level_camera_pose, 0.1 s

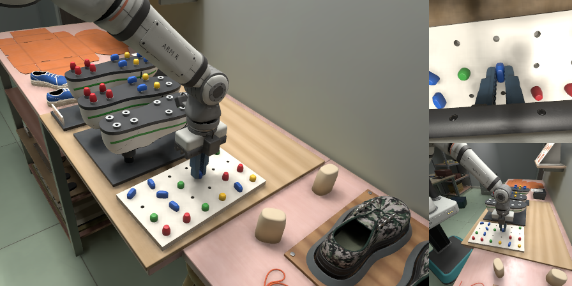R 9 509 585, 0 100 -1, 75 1 66, 11. Camera 558, 5 59 81, 100 -9 0
R502627396500600499575501566011

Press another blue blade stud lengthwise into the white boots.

R502619397500600499568501573000
